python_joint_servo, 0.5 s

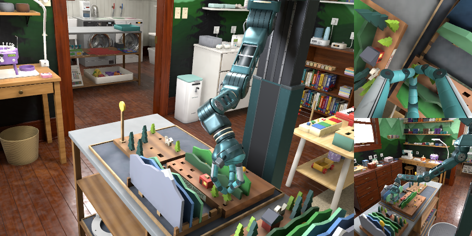R joints -28 46 47 48 -71 110, 549 368 102, 0 21 -98, 1 -98 -21, 3, tips 0 -4 147, 11 6 151, -11 6 151. Torso joints 691. Base. Camera 1149 875 645, -56 -74 -39, -81 58 6
arm.servo_j([-0.489, 0.800, 0.827, 0.837, -1.235, 1.925])
arm.gripper.move(0.003)
arm.move_thumb(0.000, -0.004, 0.147)
arm.move_index(0.011, 0.006, 0.151)
arm.move_middle(-0.011, 0.006, 0.151)
torso.move(0.691)
base.move(0.000, 0.000, 0.000)

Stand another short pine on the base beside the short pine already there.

arm.servo_j([-0.503, 0.838, 0.753, 0.803, -1.226, 1.912])
arm.gripper.move(0.013)
arm.move_thumb(0.000, 0.004, 0.143)
arm.move_index(-0.020, -0.006, 0.128)
arm.move_middle(0.020, -0.006, 0.129)
